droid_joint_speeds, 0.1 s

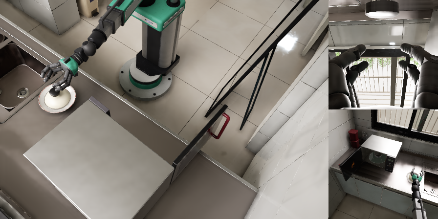R joints -12 63 56 -66 -15 -23, 881 116 150, 99 -4 -11, 4 100 0, 62, tips 18 -39 147, 18 39 147, -18 39 147, -18 -39 147. Torso joints 666. Camera 1236 926 1210, -45 -25 -85, -59 81 7

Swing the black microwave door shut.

[0.00, 0.000, 0.000, 0.02, 0.00, -0.02, 0.51, 0.000, 0.000, 0.000, 0.000, 0.000, 0.000, 0.000, 0.000, 0.000, 0.000, 0.000, 0.000, 0.100]
